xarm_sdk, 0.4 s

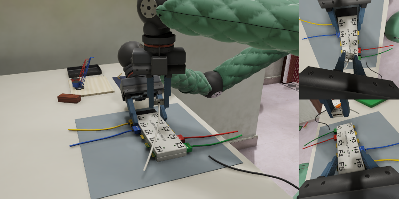R 899 -222 26, 15 75 -64, 98 -19 0, 69. L 918 -142 109, 1 0 -100, -87 49 -1, 23. Camera 1218 360 362, -44 -81 -39, -87 49 -2
right.set_servo_cartesian([899.3, -222.4, 26.1, 179.6, -50.1, 79.1])
right.set_gripper_position(537)
left.set_servo_cartesian([918.3, -142.0, 108.8, -179.7, 0.1, -119.5])
left.set_gripper_position(181)

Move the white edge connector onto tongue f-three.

right.set_servo_cartesian([899.0, -222.5, 26.1, 179.6, -50.2, 79.1])
right.set_gripper_position(459)
left.set_servo_cartesian([870.1, -133.2, 108.7, -179.3, -0.2, -74.3])
left.set_gripper_position(4)
